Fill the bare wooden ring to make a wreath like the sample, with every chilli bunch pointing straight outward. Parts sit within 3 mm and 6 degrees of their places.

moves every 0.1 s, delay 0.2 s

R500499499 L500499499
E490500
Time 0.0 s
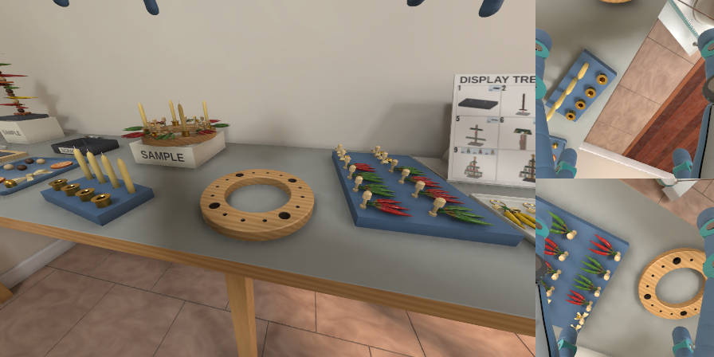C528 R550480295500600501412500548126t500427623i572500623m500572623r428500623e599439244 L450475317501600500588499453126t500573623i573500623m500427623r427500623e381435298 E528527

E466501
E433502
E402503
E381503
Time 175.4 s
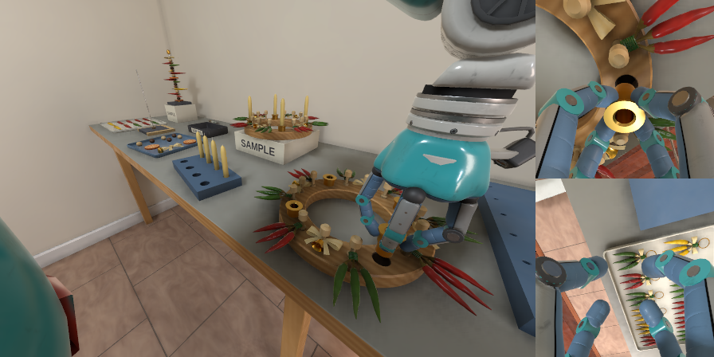C529 R605496230500600500598500481040t500473623i526500623m500527623r473500623e621450160 L537543288497600501574502433018t500516623i516500623m500484623r485500623e489450322 E538529

L499508500
L499509500
L500508499
L500506499
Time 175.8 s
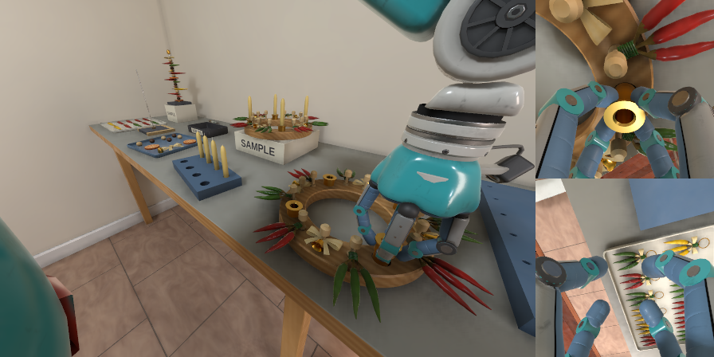C529 R605496230500600500598500481040t500473623i526500623m500527623r473500623e621450160 L537547288497600500574502433018t500516623i516500623m500484623r485500623e490452322 E538529

hold
hold
hold
L499499500t500493497i490500495m500510495r510500495
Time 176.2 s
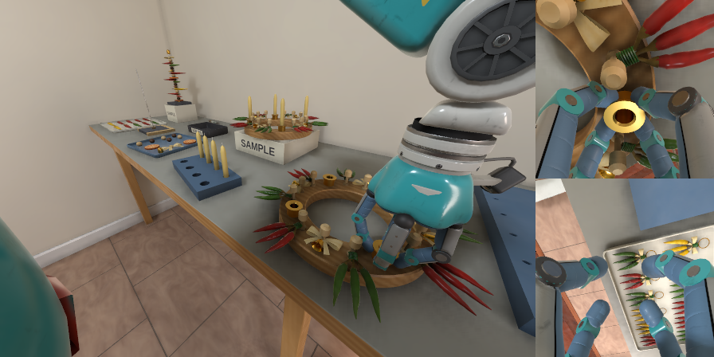C529 R605496230500600500598500481040t500473623i526500623m500527623r473500623e621450160 L537549288497600501574502433018t500516623i516500623m500484623r484500623e490454322 E538529

L499500500t500501500i499500500m500501500r501500500
Lt500502500i501500500m500499500r499500500
L500498499t500502500i502500500m500497500r498500500
L500497499t500503499i503500499m500496499r497500499
L500493499t500499500i500500499m500500499r500500499
L499479499t500507500i507500500m500493500r492500500e497485498
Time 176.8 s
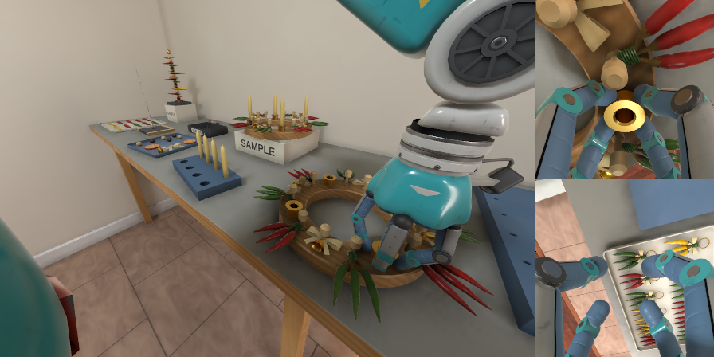C529 R605496230500600500598500481040t500473623i526500623m500527623r473500623e621450160 L537549288497600501574502433024t500519623i519500623m500481623r482500623e490454322 E538529

L497466502t500507500i508500500m500493500r492500500
L487463512500497500500
L475468524500493501500
L465477535500490500500i501500500m500498500
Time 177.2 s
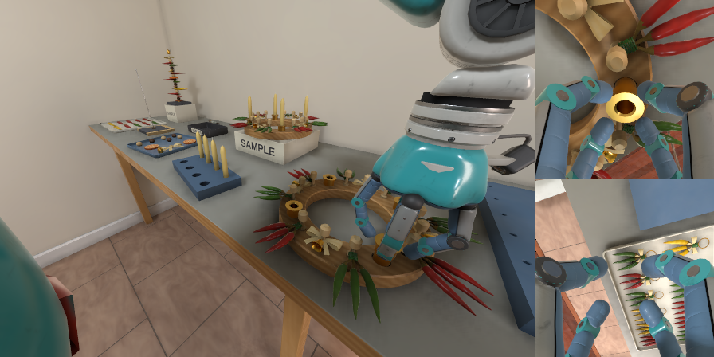C529 R605497230500600500598500481040t500473623i526500623m500527623r473500623e621450160 L536539289498600501574502433036t500525623i525500623m500476623r476500623e485445324 E538529

L459485541501489500500
L456490544501488500500e445490518
L456492545500488500500e444492514
L456493545500488500500e444496510
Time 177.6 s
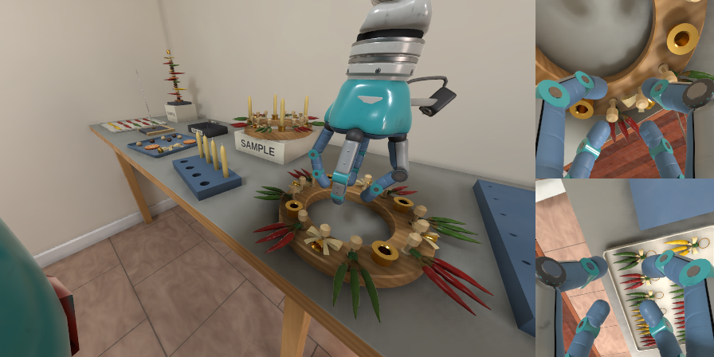C529 R605496230500600500598500481040t500473623i526500623m500527623r473500623e621450160 L519530308498600501585502447040t500527623i527500623m500473623r473500623e463439332 E538529

L456493544500488500500e444498506
L456491543500488500500
L456488543501488500500
L456487544501488500500
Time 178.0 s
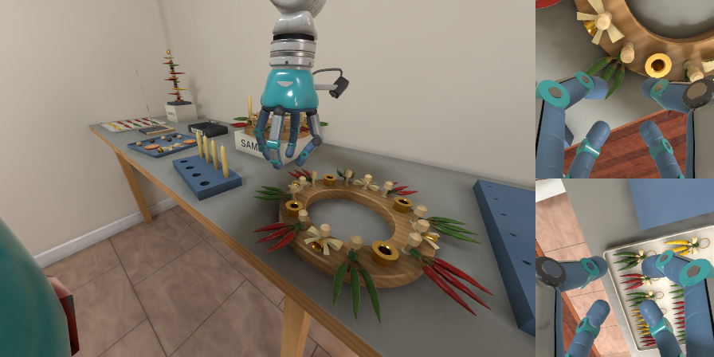C529 R605497230500600500598500481040t500473623i526500623m500527623r473500623e621450160 L500527328498600500593502464040t500527623i527500623m500473623r473500623e438438335 E538529

L457487544500488500500
L457490544500488500500e460504490
L456494544500488500500e465503489
L456497544501488499500
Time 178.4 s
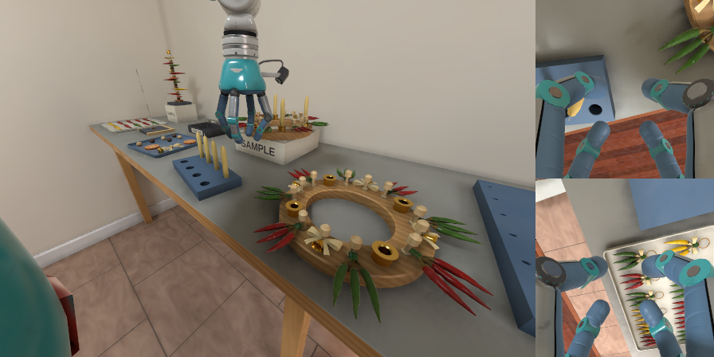C529 R605497230500600500598500481040t500473623i526500623m500527623r473500623e622450160 L481522347499600500598501482040t500527623i527500623m500473623r473500623e417440332 E538529

L456500544501488499500
L458503543500488500500
L461504540500489500500
L466504534500491500500
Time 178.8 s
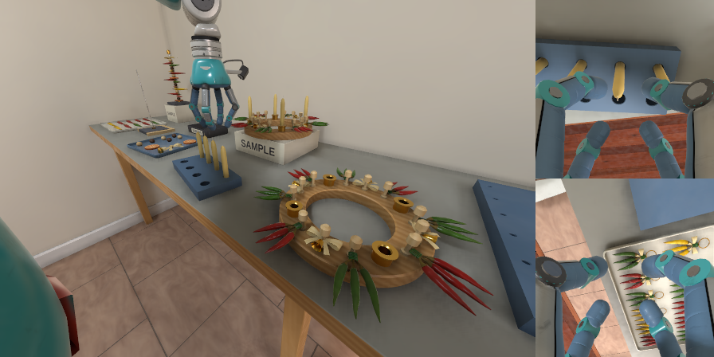C529 R605496230500600500598500481040t500473623i526500623m500527623r473500623e622450160 L461523367500600500600500500040t500527623i527500623m500473623r473500623e406443329 E538529

L472503528500493500500
L481503519501495500500
L489505511501497500500
L495503505
